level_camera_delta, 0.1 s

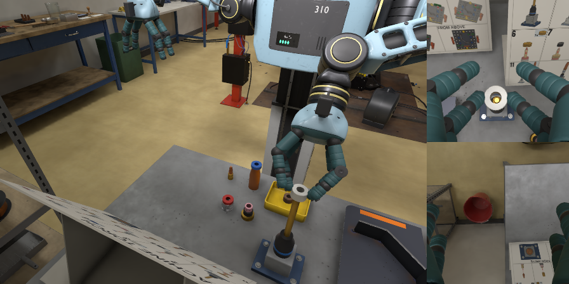R -185 207 724, 0 100 0, 88 0 -48, 112, tips 19 -66 131, 19 66 131, -19 66 131, -19 -66 131. L 137 295 282, -34 71 -62, -88 0 48, 35, tips 18 26 131, 19 -26 131, -19 -21 133, -19 17 132. Base. Camera 554, 0 59 81, 100 0 0

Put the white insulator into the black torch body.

R500500500500500500500t500500500i500500500m500500500r500500500 L500511501500500500501t500500500i500500500m500507498r500492497 B500500500
